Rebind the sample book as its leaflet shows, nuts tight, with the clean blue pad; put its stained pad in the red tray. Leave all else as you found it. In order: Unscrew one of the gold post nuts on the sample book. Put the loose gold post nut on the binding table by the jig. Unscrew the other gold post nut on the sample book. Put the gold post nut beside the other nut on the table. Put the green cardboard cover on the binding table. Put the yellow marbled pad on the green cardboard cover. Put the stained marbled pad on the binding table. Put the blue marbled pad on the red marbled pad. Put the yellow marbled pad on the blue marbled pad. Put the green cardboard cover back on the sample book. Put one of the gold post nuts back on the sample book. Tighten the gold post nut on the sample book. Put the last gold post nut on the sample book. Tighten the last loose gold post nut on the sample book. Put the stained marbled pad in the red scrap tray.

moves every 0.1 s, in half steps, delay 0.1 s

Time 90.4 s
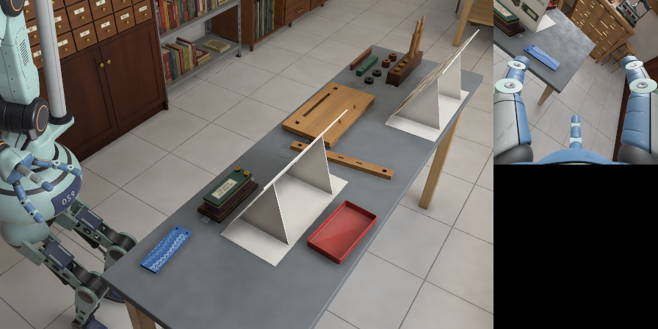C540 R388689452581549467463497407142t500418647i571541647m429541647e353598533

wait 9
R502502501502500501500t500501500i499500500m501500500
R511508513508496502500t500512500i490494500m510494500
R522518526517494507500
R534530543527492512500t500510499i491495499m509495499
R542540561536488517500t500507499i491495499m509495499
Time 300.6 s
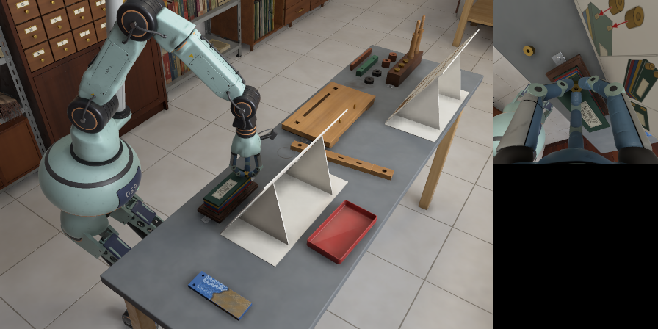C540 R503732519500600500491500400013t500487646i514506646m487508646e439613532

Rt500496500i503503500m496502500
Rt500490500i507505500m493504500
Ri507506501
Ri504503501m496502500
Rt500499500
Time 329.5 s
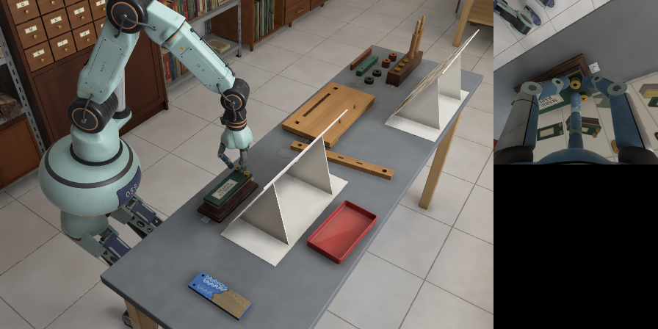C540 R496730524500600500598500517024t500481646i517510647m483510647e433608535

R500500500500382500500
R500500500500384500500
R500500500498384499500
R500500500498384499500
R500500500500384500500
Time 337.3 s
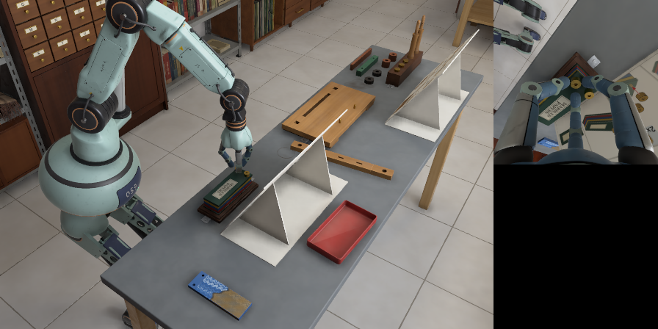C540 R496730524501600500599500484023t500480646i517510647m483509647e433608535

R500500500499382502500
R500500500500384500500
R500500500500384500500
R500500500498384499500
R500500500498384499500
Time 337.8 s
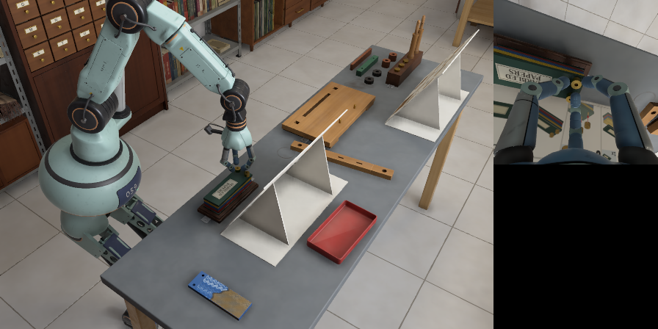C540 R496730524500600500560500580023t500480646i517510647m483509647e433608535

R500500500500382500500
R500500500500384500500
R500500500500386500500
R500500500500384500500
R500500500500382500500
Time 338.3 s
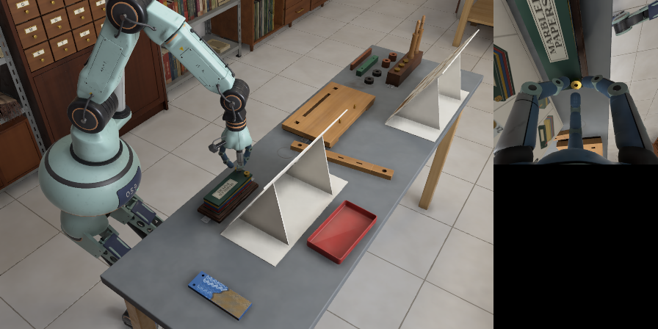C540 R496730524500600500457500590023t500480646i517510647m483509647e433608535

R500502500498390499500
R500510500498420499500
R500516500500452500500
R500510500500478500500
hold
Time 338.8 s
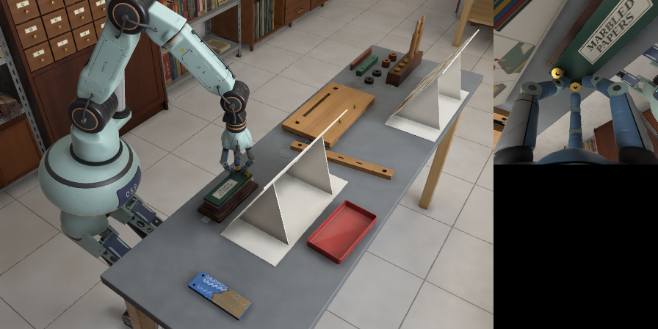C540 R496732524500600500407500537023t500481646i517510647m483509647e434609535

R500500500
hold
Rt500504500i496498500m504498500
hold
Rt500504500i496498500m505498500
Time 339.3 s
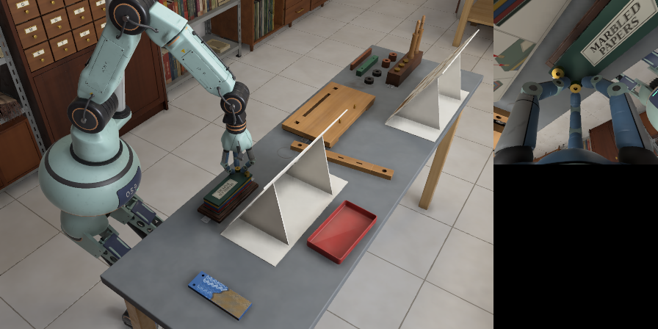C540 R496732524500600500407500536018t500483646i515509647m485508647e434609535

Rt500504500i496498500m504498500
Rt500504498i494497497m506497497
Rt500507496i491495494m510494494
R500500500500508500500t500508496i490494494m511493493
R500500500500540500500t500508496i490494494m512493493
R500500500500576500500
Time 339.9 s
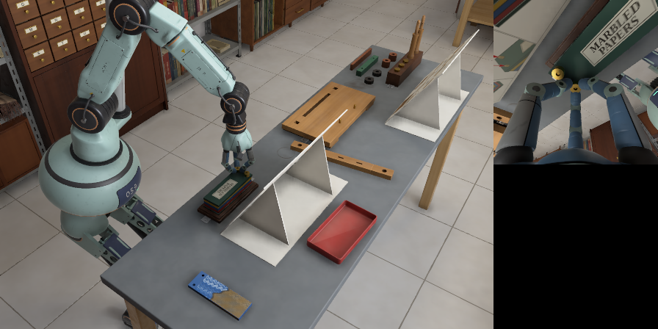C540 R496732524500600500409500542012t500486646i512506646m487507646e434609535

R500498500500594500500t500508496i489495494
R500498500500596500500t500509496i487495493m513491492
R500500500500596500500t500511495i485494492m515490491
R500500500500596500500t500511494i484494491m515489490
R500500500502598501500
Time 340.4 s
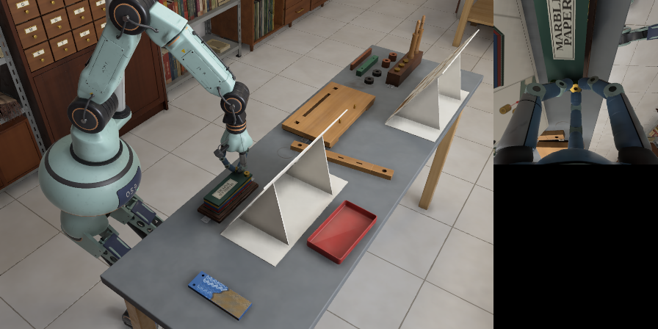C540 R496733524500600500473500596012t500487645i512506646m488508646e434609535

R500500500502598501500
R501498498500598500500
R500498500500596500500
R500500500500596500500
R500500500500596500500
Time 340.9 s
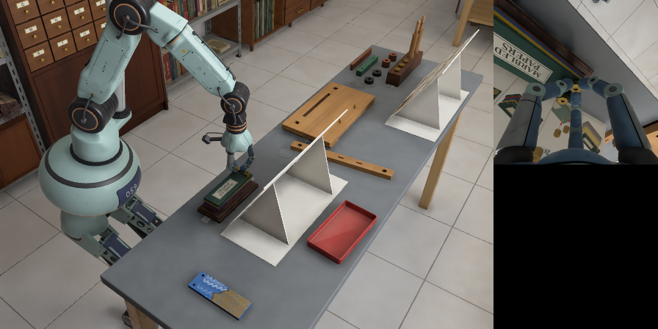C540 R496732524500600500559500581011t500487645i512506645m488508646e434609535

R501500498500598500500
R501500498500594500500
R501500498500574500500
R500500500500554500500i483495491m514487490
R500500500500544500500
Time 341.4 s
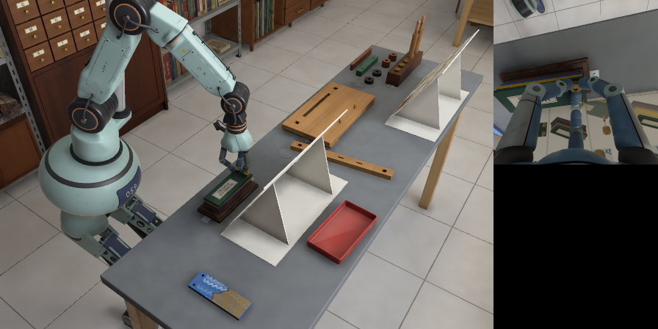C540 R496733524500600500599500514011t500487645i513505645m488508646e434609535

R501500498500542500500
R501500498501542498500t500509495i485497492m512489491
R499500497501542498500t500511494i483496491m514488490
R499500497500542500500
R500500500500542500500
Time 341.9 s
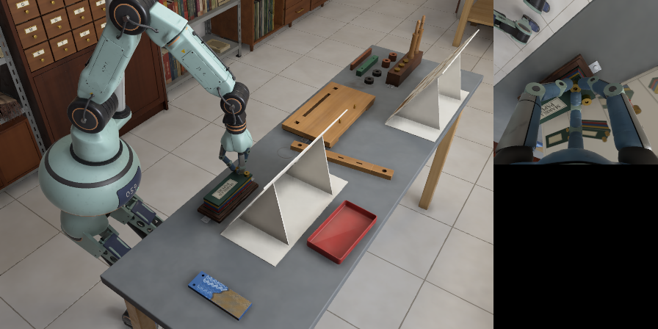C540 R496733524500600500597500474011t500486645i512506645m488507646e434609535

R500500500500542500500i483497491
R501498498500542500500
R501498498500542500500t500507497i488500495m508490494
R500500500500542500500t500508496i486499494m510489493
R498500499500532500500t500510495i484498492m512488491
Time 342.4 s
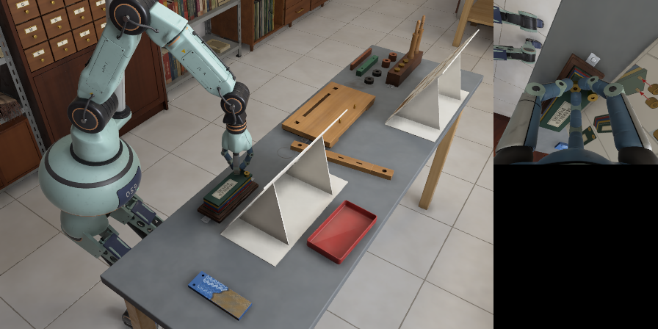C540 R496733524500600500579500439012t500485646i512507645m488507646e434609535

R500500500500520500500t500510495i490494494m509489493
R500500500500514500500t500511494i490492493m510488492
R500500500500498500500t500512494i489491493m511488492
hold
Rm510488492
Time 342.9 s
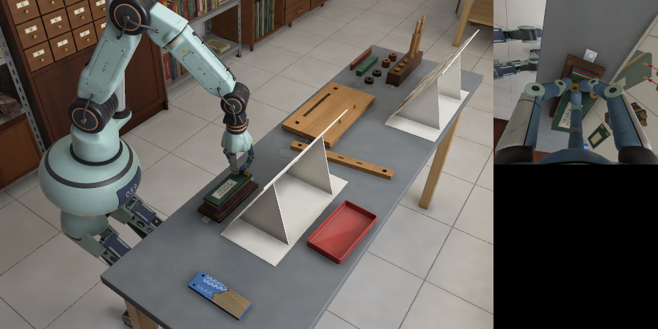C540 R496733524500600500572500431011t500485646i510509645m489507645e434609534

hold
Ri490491493m510487492
Rt500510495i492493495m508492494
Rt500503499i497498499m503497499
Rt500499500i501501500m499501500
Rt500497500i503502500m497501500
Rt500497500m497501500
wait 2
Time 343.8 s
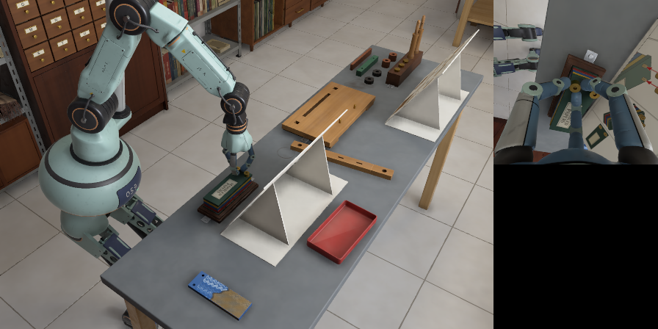C540 R496733524500600500572500431018t500481646i513511645m486509646e434609535

Ri503500500m497501500
R500498500
R500484500m498501500
R500468500t500499500i502500501m498501500
R500456500i502500501
R499456502t500498501i502500501m498500501
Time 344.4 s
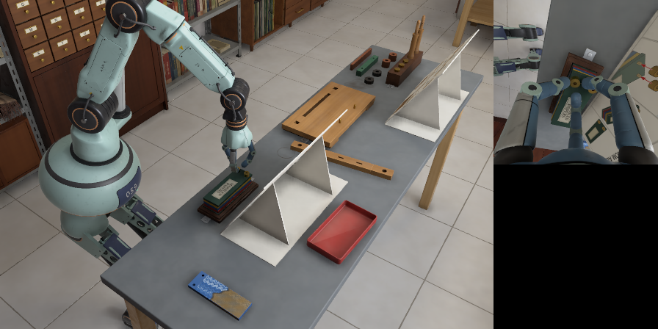C540 R496727524500600500572499431023t500480646i516511646m483510646e431607535

R499472502i502500501m499500501
hold
R501500498
hold
hold
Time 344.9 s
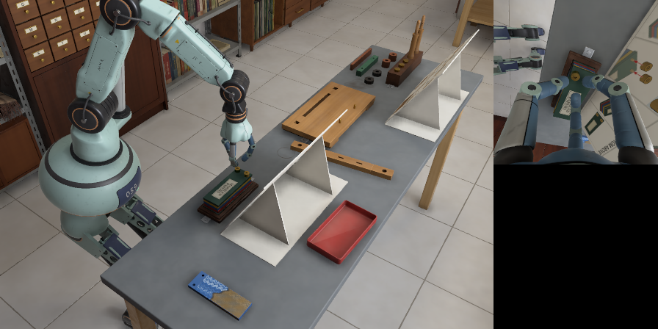C540 R496723524500600500572500431026t500479647i518510647m482510647e429606536

hold
R494482515501514489500t500489500i510506500m490506500
R490462531503532477500t500477500i521512500m480512500
R483446543505544469500t500476500i522512500m478513500
R481440549508550464500
R481436551512554461500t500493499
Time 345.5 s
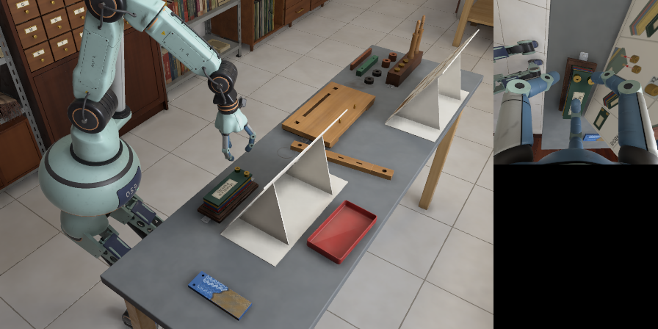C540 R495715531518598500552491415070t500456647i537521647m463521647e411599539

R481434551517554459500
R481436551523550462500i501501500
R483442548523546465500
R488456539520536472500
R492470527516524479500
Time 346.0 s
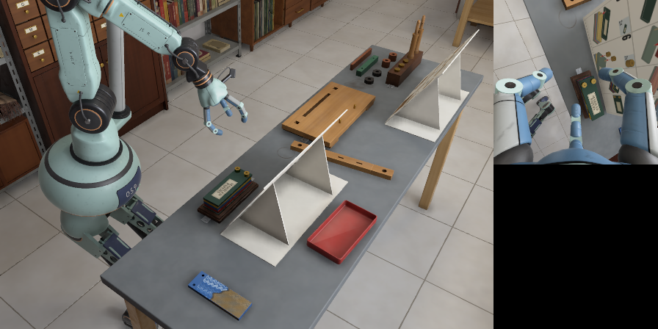C540 R491698544551586500505497400079t500452646i541524647m459524647e384596540

R497484514510512490500
hold
hold
R500500500
hold
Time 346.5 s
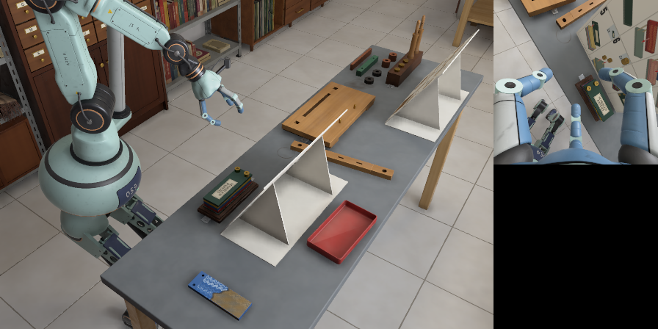C540 R490694547556583500497502400079t500452646i541524647m459524647e381597539

B499499501
B499497502
B498494503
B496491504
B495489506
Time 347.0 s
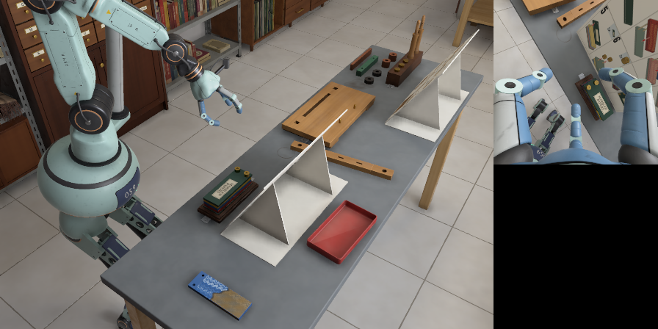C540 R489695546556583501498502400079t500452646i541524647m459524647e379597537

B494487507
B493485508
B492483510
B491480511
B490478512
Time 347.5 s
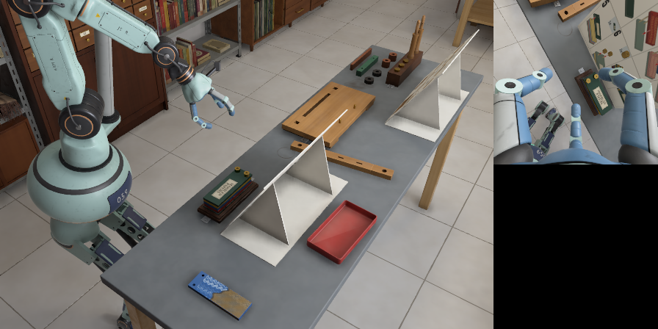C540 R482694542556583503501502400079t500452646i541524647m459524647e373597530

B490476513
B489474514
B488472515
B487471516
B486469517
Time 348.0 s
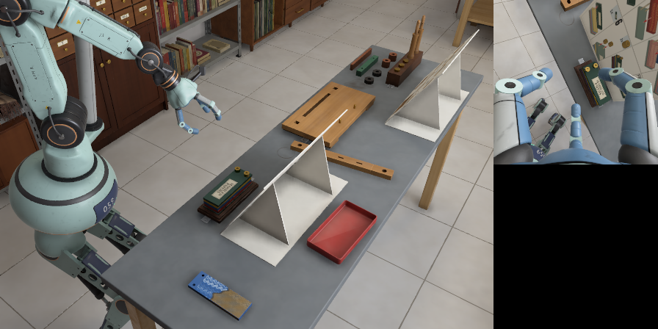C540 R471694535556583506507502400079t500452646i541524647m459524647e363597517

B485467518
B485466519
B485464519
R500500500 B484463520
B483463520
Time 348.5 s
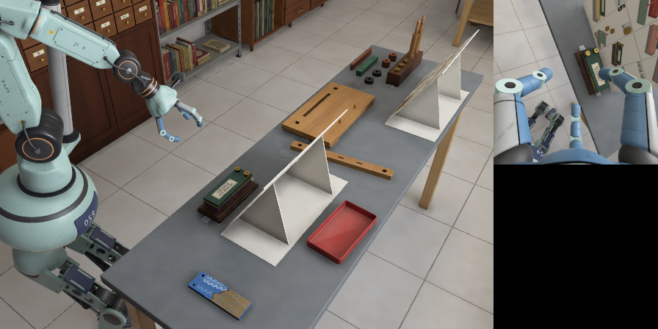C540 R457694526556583510514502401079t500452646i541524647m459524647e351597500

B483462521
B483461521
B483460522
B483459522
B483460522
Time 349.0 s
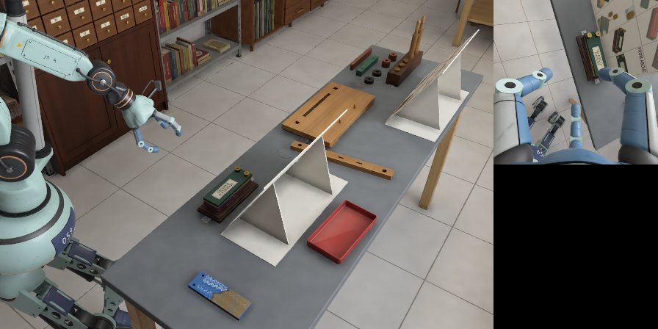C540 R443694513555583514522502402079t500452646i541524647m459524647e339597479

B482459522
B482459522
B482459522
B483460522
B483460522
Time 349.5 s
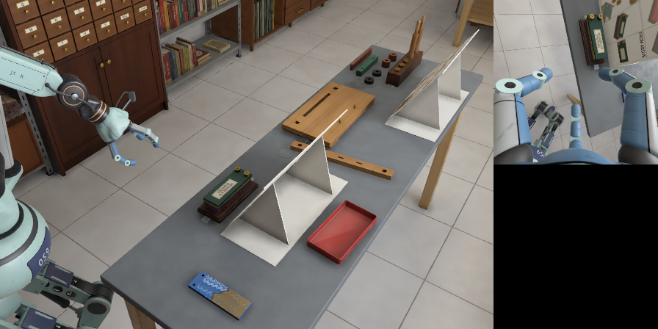C540 R429694500553583519530502405079t500452646i541524647m459524647e328597456

B483461522
B483461522
B483462521
B484463520
B484464519
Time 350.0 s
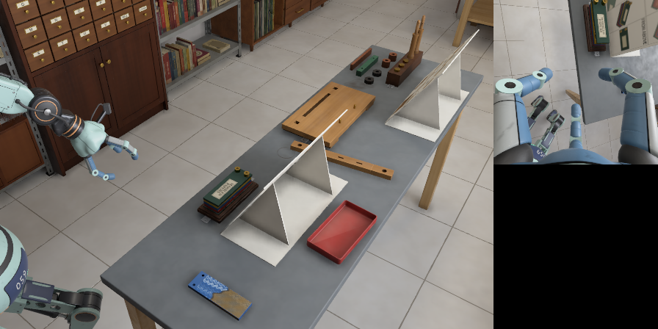C540 R417694486552583523538502407079t500452646i541524647m459524647e320597435

B485466518
B485467518
B486469517
B487470517
B488472516
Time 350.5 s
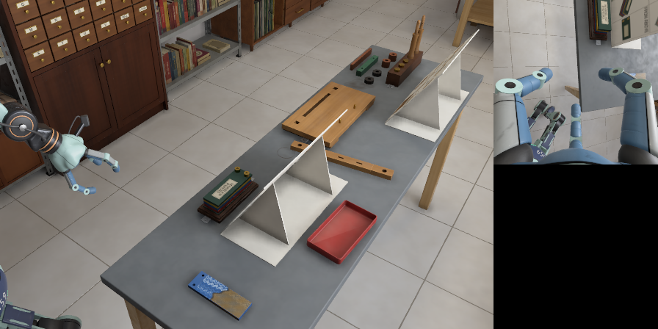C540 R407694473550583526544502410079t500452646i541524647m459524647e314597416

B488474514
B489476513
B490477512
B491479511
B492482510
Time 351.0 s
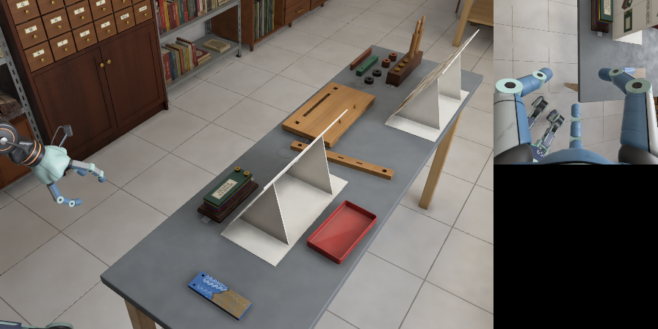C540 R401694463549583529548502412079t500452646i541524647m459524647e311597402

B493485509
B494487507
B495489506
B496491505
B497493504
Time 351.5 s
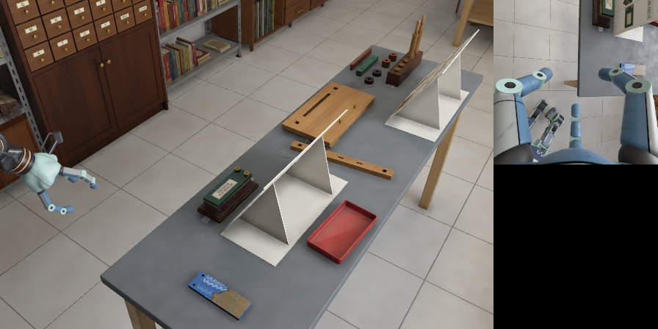C540 R398694458548583530550502414079t500452646i541524647m459524647e309597394

B498496502
hold
B502498501
B505495503
B508490505
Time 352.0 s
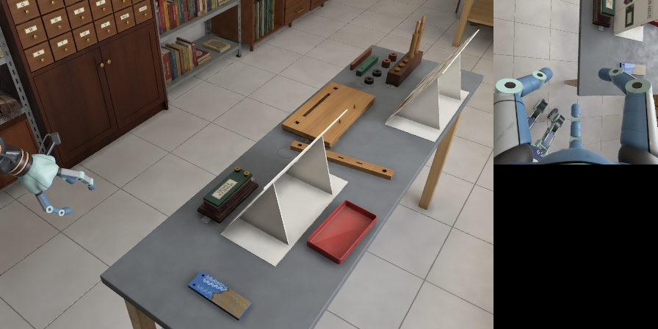C540 R398694457548583530551502414079t500452646i541524647m459524647e310597392

B511486507
B515483509
B518480511
B521477513
B523474514
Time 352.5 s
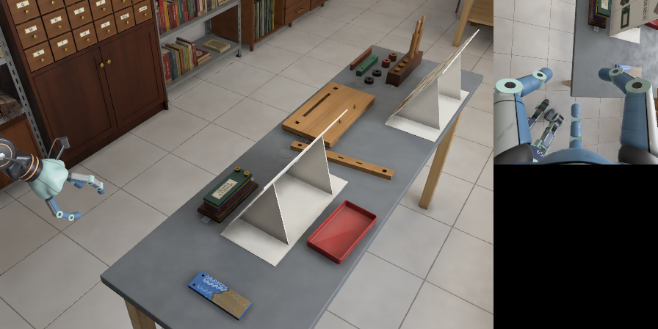C540 R406694452546583532554502416079t500452646i541524647m459524647e321597384

B526471516
B528468517
B529467518
B531465519
B533464520
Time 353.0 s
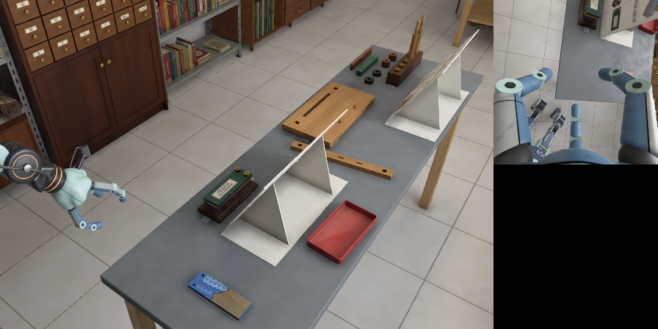C540 R422694444544583535559502420079t500452646i541524647m459524647e341597371

B534463520
B534462520
B534462521
B534462521
B533463521
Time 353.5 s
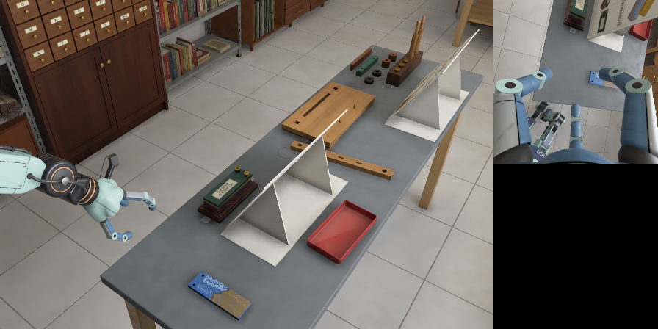C540 R441694436541583538566502424079t500452646i541524647m459524647e366597357

B532464520
B532464519
B530467518
B528469517
B526471516
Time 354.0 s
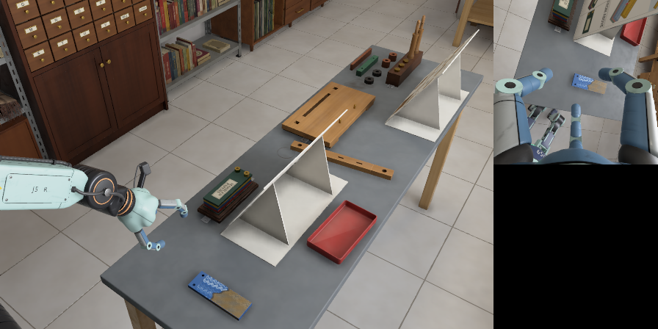C540 R459694430538583541571502429079t500452646i541524647m459524647e390597346

B523474514
B521476513
B518480511
B514484509
B511487507
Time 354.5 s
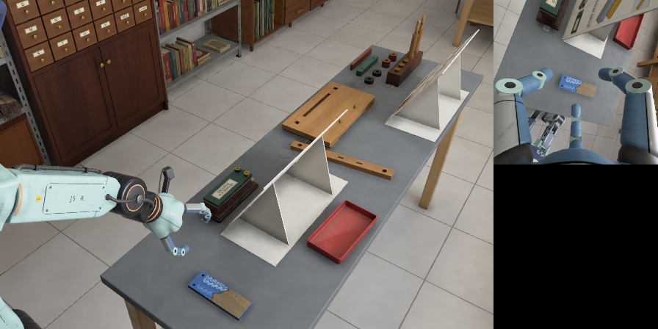C540 R471695427536583543574503433079t500452646i541524647m459524647e406597340

B508490505
B505494503
hold
hold
B501499500
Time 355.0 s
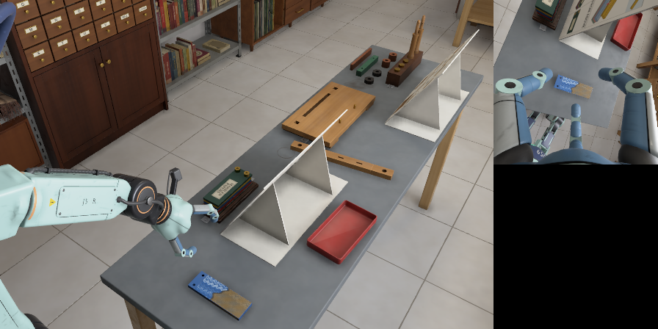C540 R473694427536583543575502433079t500452646i541524647m459524647e409597338

B502498501
B502497502
B503497502
B504496502
B504495502
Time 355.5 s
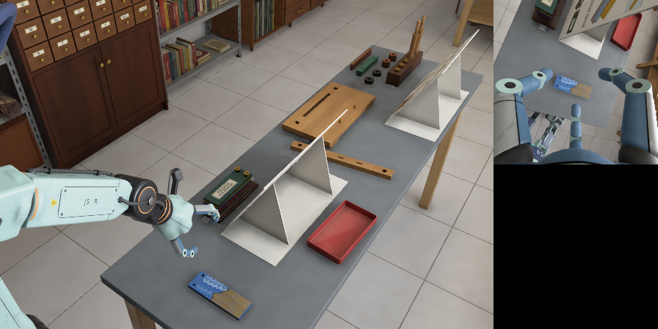C540 R475694426536583544575502434079t500452646i541524647m459524647e411597338

B504495503
B505494503
B505494503
B506493503
B506493504
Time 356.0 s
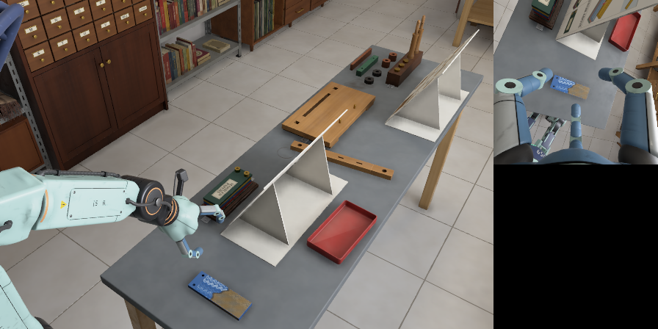C540 R478694425535583544576502435079t500452646i541524647m459524647e415597336

B506493504
B506493504
B507492504
B507492505
B507492505
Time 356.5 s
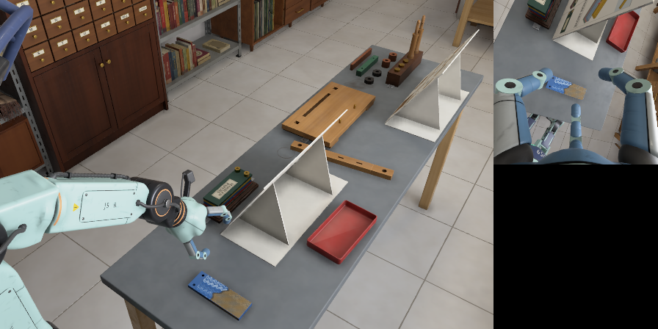C540 R482694425535583545577502436079t500452646i541524647m459524647e421597334

B507492504
B507492504
B507492504
B507492504
B507492504
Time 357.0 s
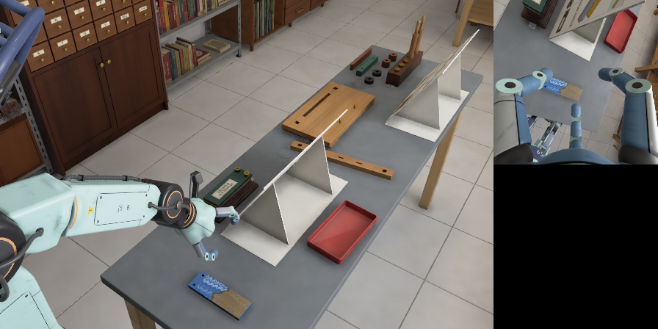C540 R486694424534583545578502437079t500452646i541524647m459524647e426597332

B507492504
B506493504
B506493504
B506494504
B505494503
